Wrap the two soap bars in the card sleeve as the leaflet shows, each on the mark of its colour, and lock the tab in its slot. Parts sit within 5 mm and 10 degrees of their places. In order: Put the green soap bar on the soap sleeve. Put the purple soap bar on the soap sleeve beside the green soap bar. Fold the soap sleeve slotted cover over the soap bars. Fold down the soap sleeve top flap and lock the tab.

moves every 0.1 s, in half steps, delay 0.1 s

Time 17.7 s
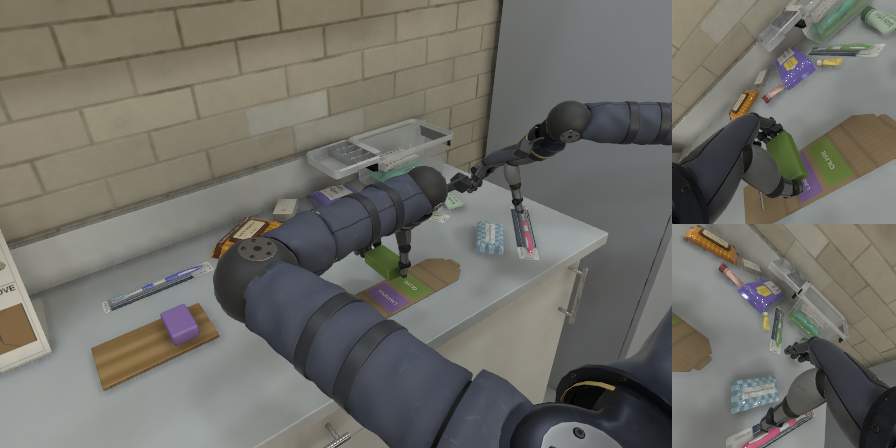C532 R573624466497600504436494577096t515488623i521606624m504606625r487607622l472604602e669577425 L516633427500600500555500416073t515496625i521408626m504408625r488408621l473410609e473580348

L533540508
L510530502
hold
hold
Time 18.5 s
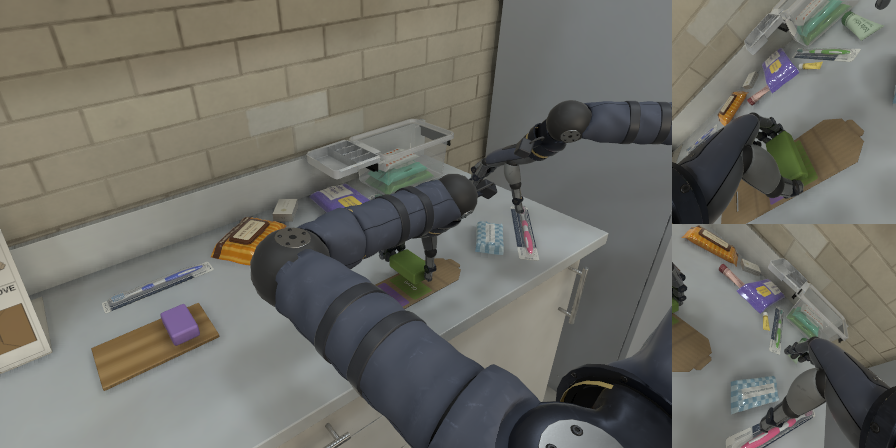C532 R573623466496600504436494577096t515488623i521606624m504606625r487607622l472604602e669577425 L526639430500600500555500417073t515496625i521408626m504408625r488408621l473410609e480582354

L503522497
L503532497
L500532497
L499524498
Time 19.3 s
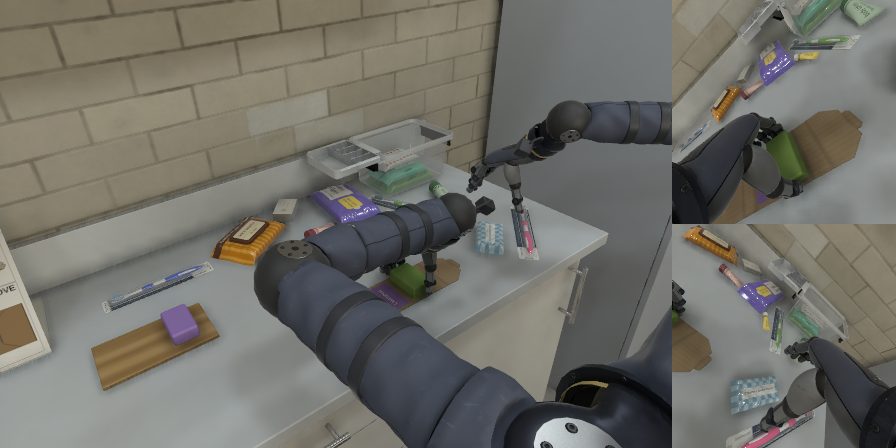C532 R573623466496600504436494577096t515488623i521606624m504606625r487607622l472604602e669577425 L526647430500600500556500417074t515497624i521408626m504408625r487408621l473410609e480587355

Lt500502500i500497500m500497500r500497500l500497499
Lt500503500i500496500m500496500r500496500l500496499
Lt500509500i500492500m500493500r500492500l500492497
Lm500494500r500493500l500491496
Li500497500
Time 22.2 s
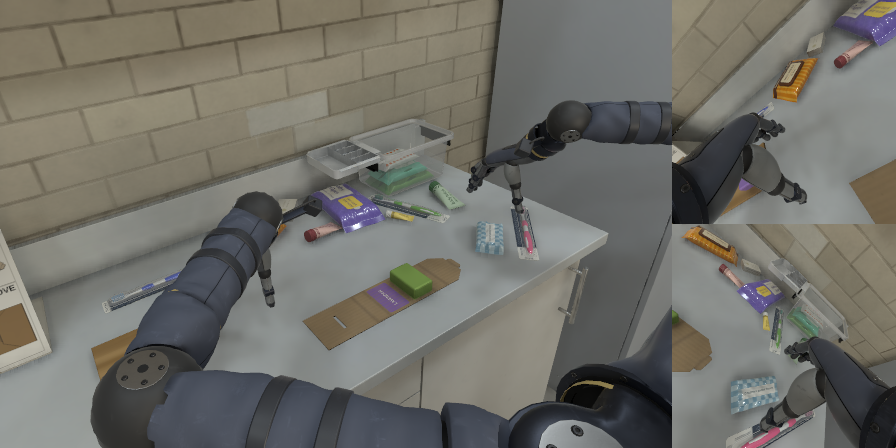C532 R573624466496600504436494577096t515488623i521606624m504606625r487607622l472604602e669577425 L450633411500600500556500417094t515508624i521400626m504399625r487398621l472399604e454584311

L401502475
L401502475
L401504475
L408502477
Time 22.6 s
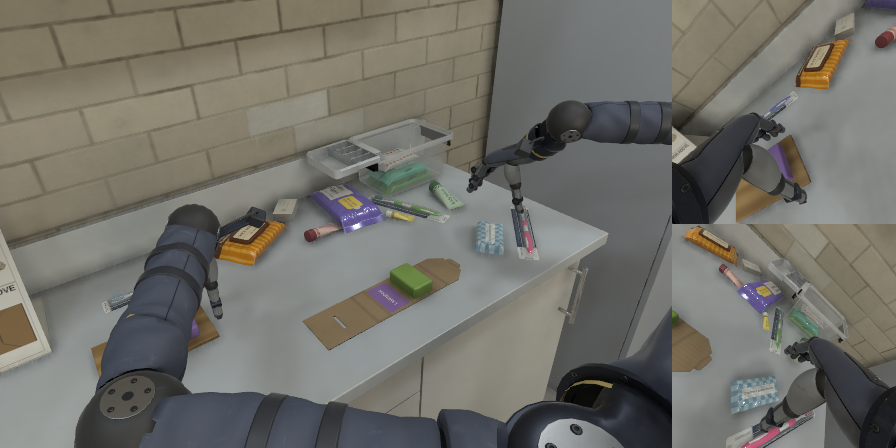C532 R573623466496600504436494577096t515488623i521606624m504606625r487607622l472604602e669577425 L428633405500600500556500417094t515508624i521400626m504399625r487398621l472399604e453585305

L444502485
L482500495
L500498500
hold
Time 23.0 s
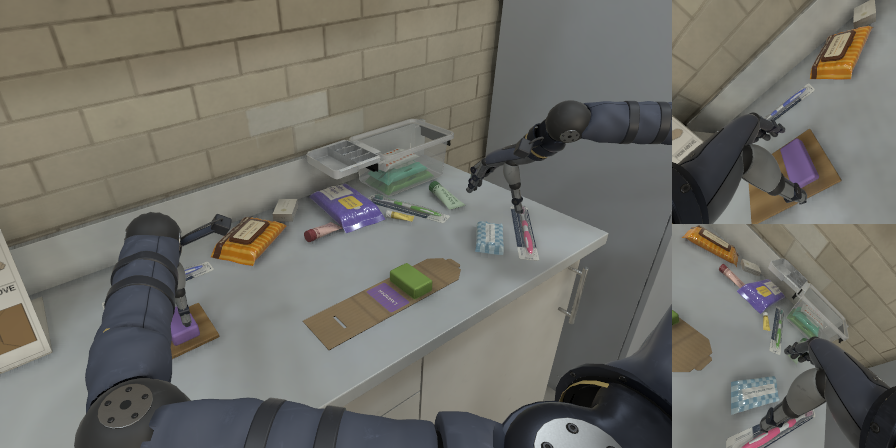C532 R573623466496600504436494577096t515488623i521606624m504606625r487607622l472604602e669577425 L418634403500600500556500417094t515508624i521400626m504399625r487398621l472399604e453587305

hold
hold
L500522500
L500544500500498500500
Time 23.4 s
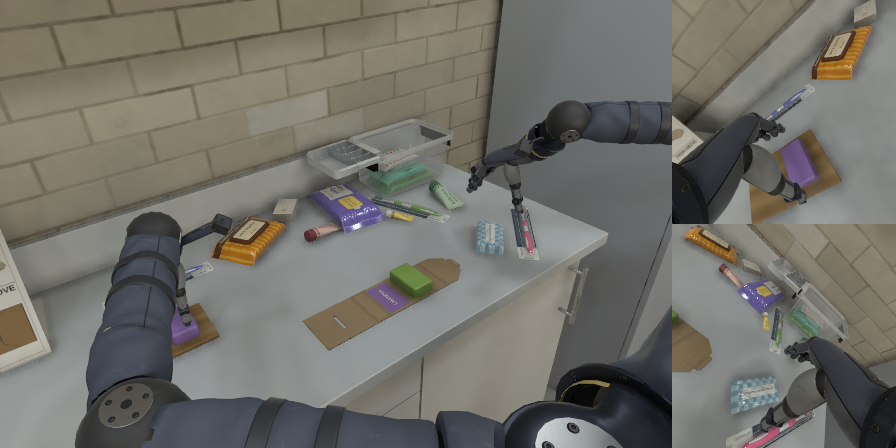C532 R573623466496600504436494577096t515488623i521606624m504606625r487607622l472604602e669577425 L418634403500600501556501417094t515508624i521400626m504399625r487398621l472399604e453587305

L500554500e500514503
L501550502e500510503
L502530499
L502510499
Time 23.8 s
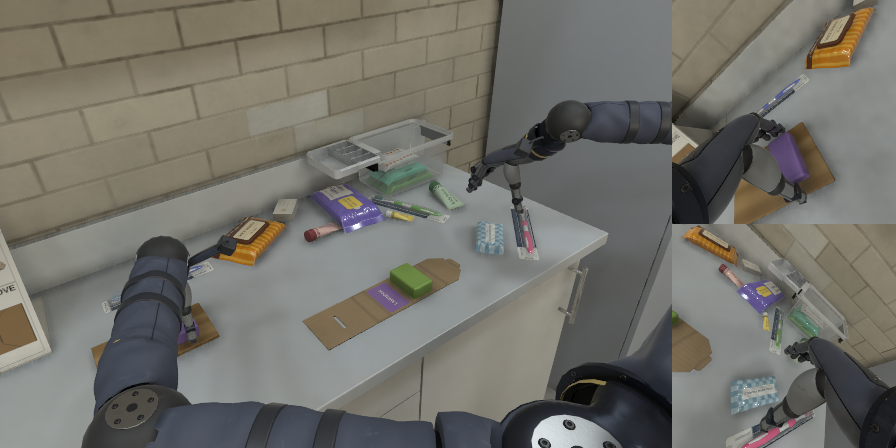C532 R573623466496600504436494577096t515488623i521606624m504606625r487607622l472604602e669577425 L418645403500600500557500418094t515508624i521400626m504399625r487398621l472399604e453590305

hold
Lt500495500i500500499m500504500r500505500l500503502
Lt500487500i500508499m500512500r500512500l500509504
Lm500512500r500512500l500509504
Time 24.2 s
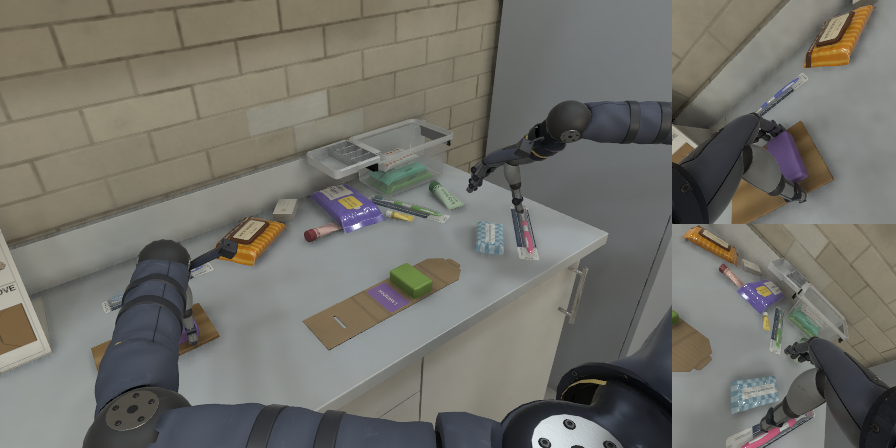C532 R573624466496600504436494577096t515488623i521606624m504606625r487607622l472604602e669577425 L418645403500600500557500418089t515505624i521401626m504401625r487401621l472401605e453590305

Lt500495500i500506499m500505500r500505500l500507503
Lt500496500i500495499l500502501
L500498500t500488501i500499501m500501500r500501500
Lt500481500i499504501m500504500r500502500
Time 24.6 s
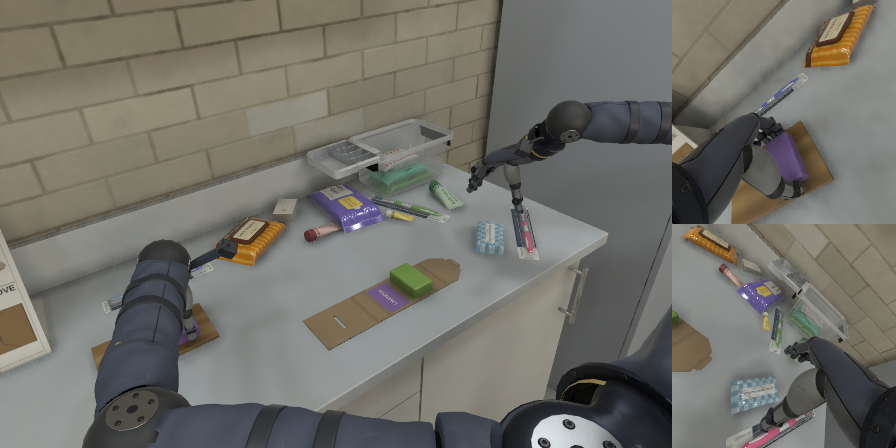C532 R573623466496600504436494577096t515488623i521606624m504606625r487607622l472604602e669577425 L418645403500600500557500418077t516498624i521405626m504408625r487408621l472409608e453590305

Lt500480500i499508502m500506500r500503500
Lt499481499i500507501m500509500r501505500l500501500
hold
Li500507500
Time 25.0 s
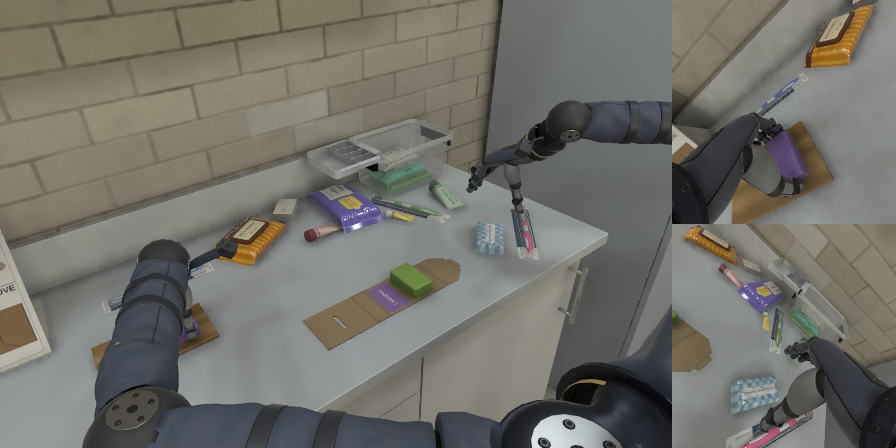C532 R573623466496600504436494577096t515488623i521606624m504606625r487607622l472604602e669577425 L418645403500600500557500418073t516495625i521407626m504407625r487407621l472409609e453590305

Lt498481499
hold
L500494500
L500468500
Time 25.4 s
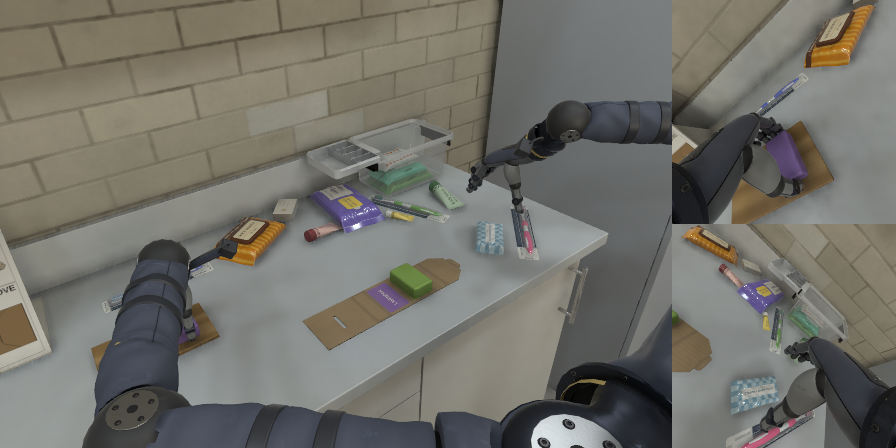C532 R573623466496600504436494577096t515488623i521606624m504606625r487607622l472604602e669577425 L418645403500600500557500418073t516495625i521407626m504407625r487408621l472409608e453590305

L504440502
L521436503
L541452507
L567472513
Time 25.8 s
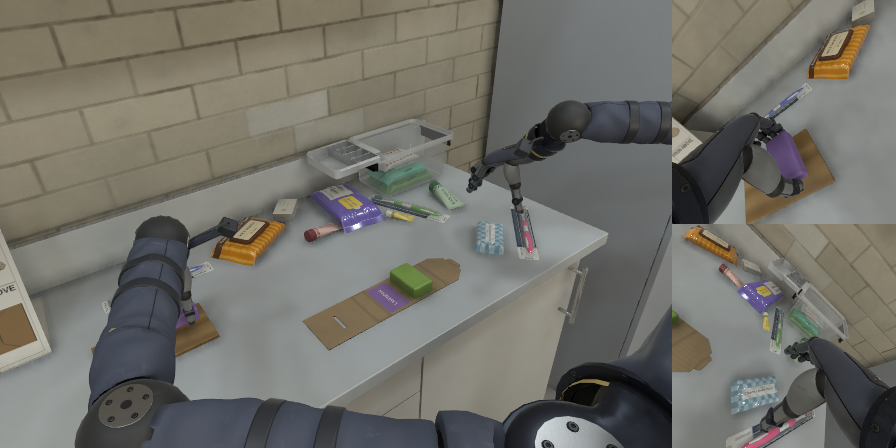C532 R573623466496600504436494577096t515488623i521606624m504606625r487607622l472604602e669577425 L421634403500600501557501418073t516495625i521407626m504407625r487408621l472409608e453587304

L590490517499500498500e501488504
L599496519e502486509
L603498521e504488520
L605500520500502500500e505492527
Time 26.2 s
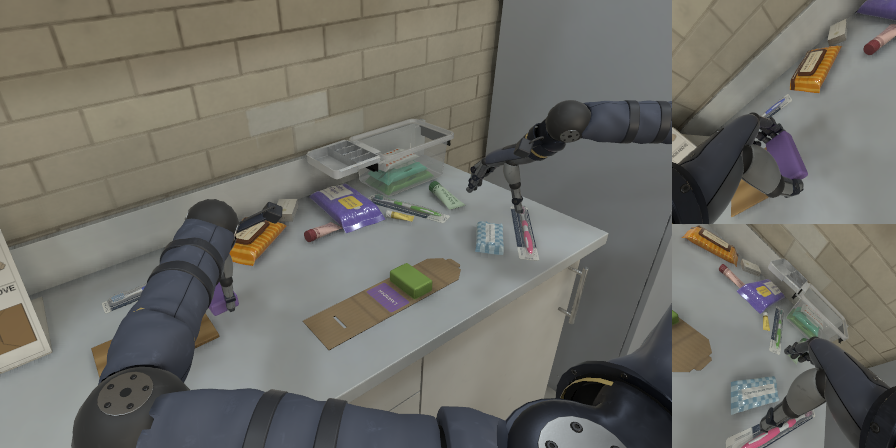C532 R573624466497600504436494577096t515488623i521606624m504606625r487607622l472604602e669577425 L440632407500600500557500418073t516495625i521407626m504407625r487408621l472409608e453584305

L605500520t497481499m501508499e506494532
L603498521e507494536
L602500520e511490543
L602500520
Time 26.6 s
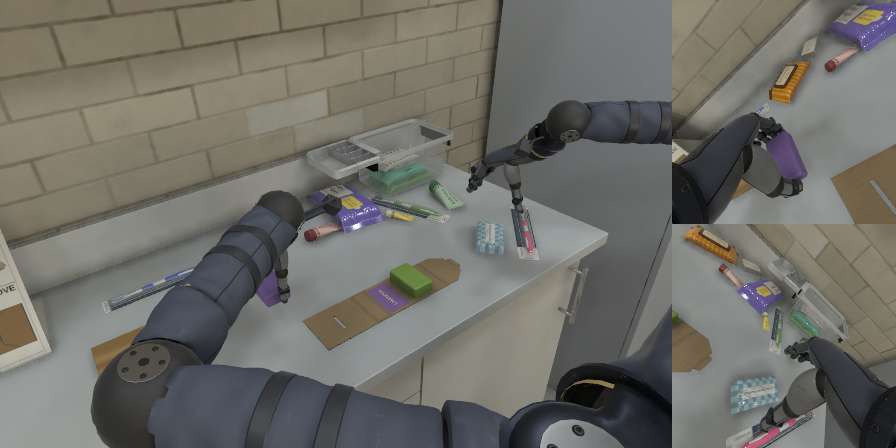C532 R573623466497600504436494577096t515488623i521606624m504606625r487607622l472604602e669577425 L463632411500600501557500418073t514495625i521407626m504407625r487407621l472409608e454583311

L603498521499502498500
L605498520
L605500520
L602500520500502500500e531490566
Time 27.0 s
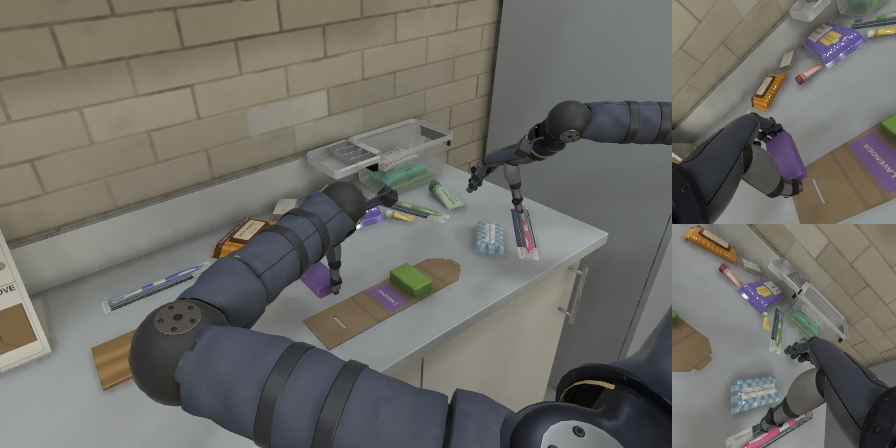C532 R573623466497600504436494577096t515488623i521606624m504606625r487607622l472604602e669577425 L485632416500600500556500417073t514495625i521407626m504407625r487407621l472409608e458581323

L602500520e537484566
L601500518t500481499r500505501
L595504518
L564522513
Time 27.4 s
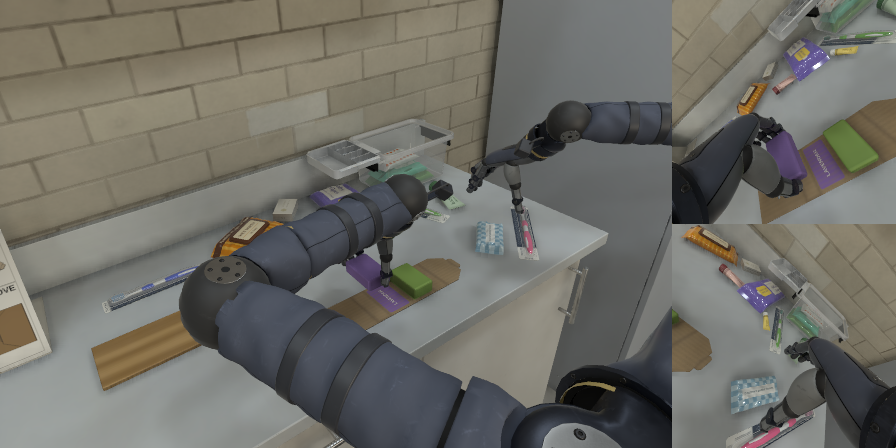C532 R573624466496600504436494577096t515488623i521606624m504606625r487607622l472604602e669578425 L507632420500600500555500417073t514495625i521407626m504407625r487407621l472409608e465579337

L532540506
L510532502
hold
hold
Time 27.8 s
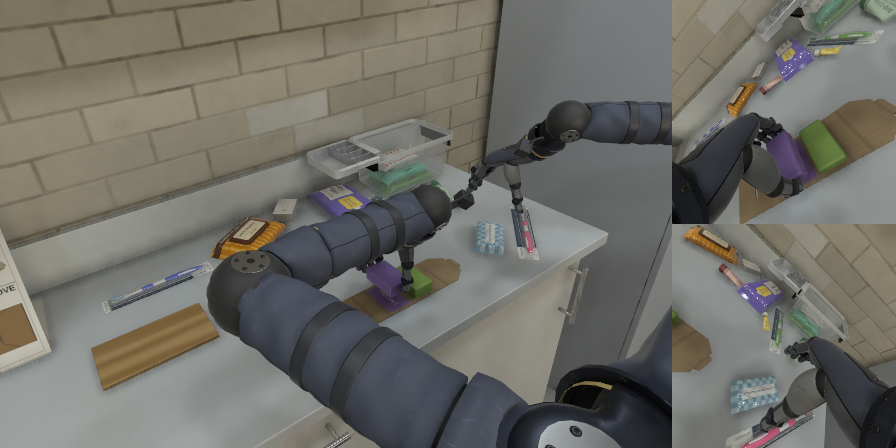C532 R573623466497600504436494577096t515488623i521606624m504606625r487607622l472604602e669578425 L514639421500600500555500417073t515495625i521407626m504407625r487407622l472409608e470582344

hold
hold
hold
L499514498
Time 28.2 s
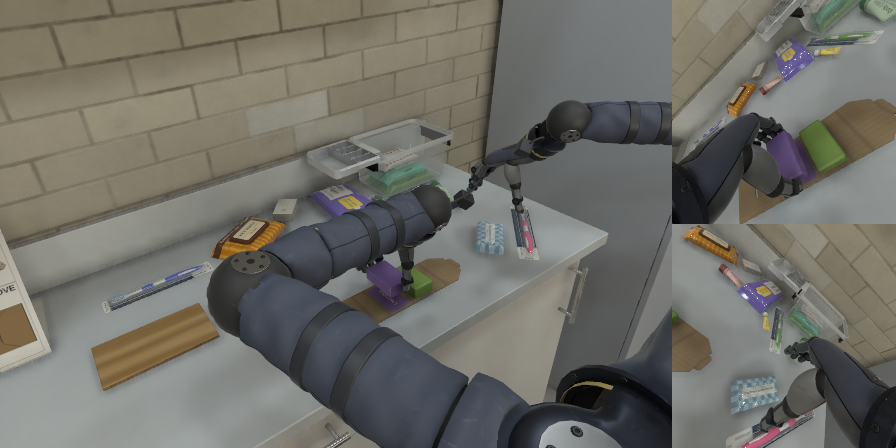C532 R573624466496600504436494577096t515488623i521606624m504606625r487607622l472604602e669578425 L514638421500600500555500417073t515495625i521407626m504407625r487407622l472409608e470583344

L499530498
L499534498500502500500
L500530500
L500520500e503502503
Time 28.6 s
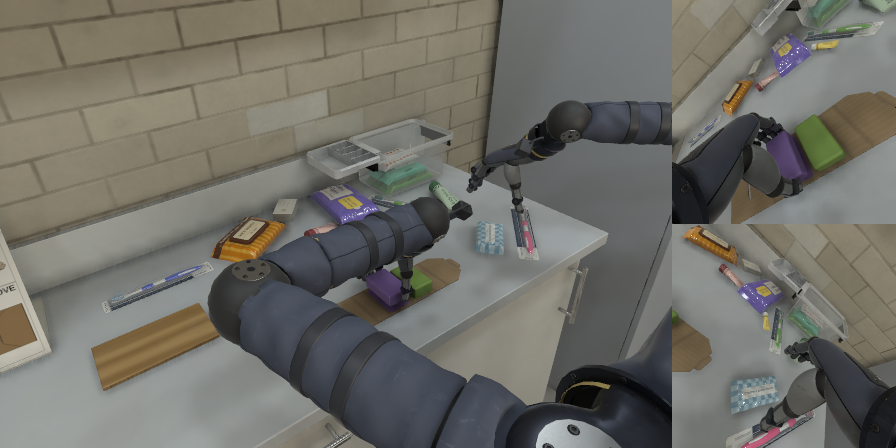C532 R573624466496600504436494577096t515488623i521606624m504606625r487607622l472604602e669578425 L514644421500600500555500416073t515495625i521407626m504407625r487407622l472409608e469585344

L500512500t499486500i500504501m500506500r500503500e503498503
L500506500t500495500i500501500m500502500r500501500e501500502
Lt500501500i500499500m500499500r500499500l500499500e501500502
Lt500502500i500498500m500498500r500498500
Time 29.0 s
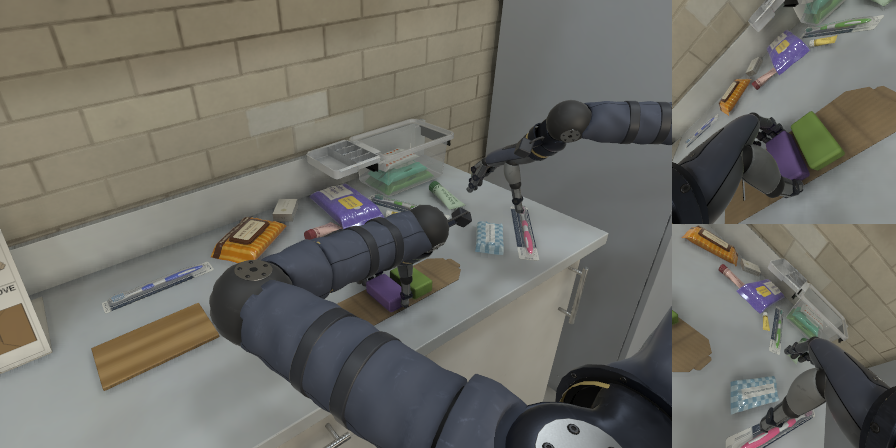C532 R573623466496600504436494577096t515488623i521606624m504606625r487607622l472604602e669577425 L514647421500600500555500416075t515496625i521406626m504407625r487407622l472409608e470586344

Lt500503500i500497500m500497500r500497500l500498499
Lt500504500i500496500m500496500r500496500l500496498
Lt500509500i500493499m500494500r500493500l500489495
Lt500508500i500496500m500495500l500491496
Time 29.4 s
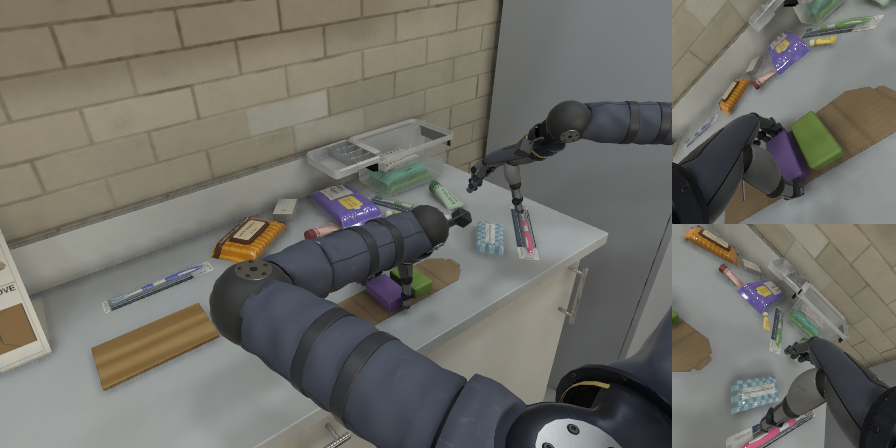C532 R573624466496600504436494577096t515488623i521606624m504606625r487607622l472604602e669577425 L514647421500600500555500416083t515501625i521402626m504403625r487403622l472406607e470586344

Ll500496498
hold
L499494498
L499476498
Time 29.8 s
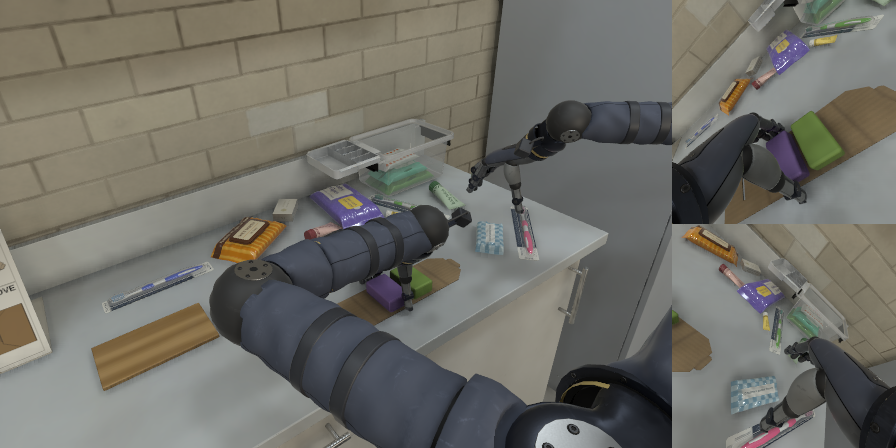C532 R573624466496600504436494577096t515488623i521606624m504606625r487607622l472604602e669577425 L514647421500600500555500416094t515508624i521399626m504399625r487398622l472399604e470586344

L500454500
L500444500
L502448499
L500468500
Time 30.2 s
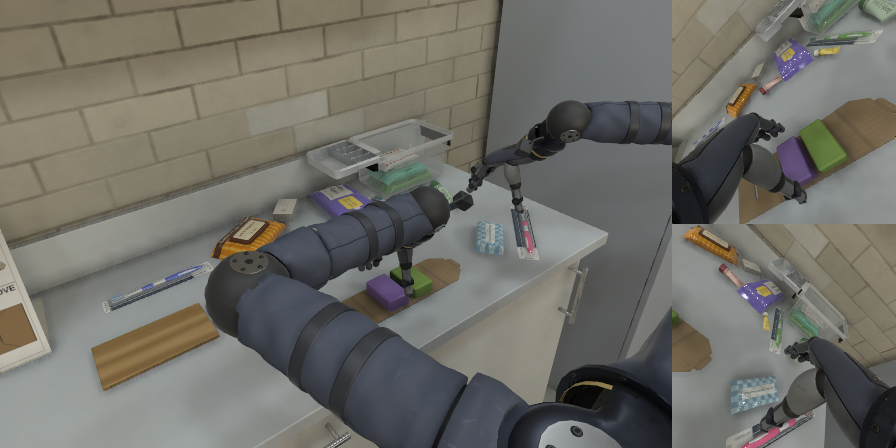C532 R573623466496600504436494577096t515488623i521606624m504606625r487607622l472604602e669577425 L514637421500600500555500416094t515508624i521399626m504399625r487398622l472399604e469582343

L500488500
hold
hold
Ll500501501
Lt500501500i499499500m500506500r501501500
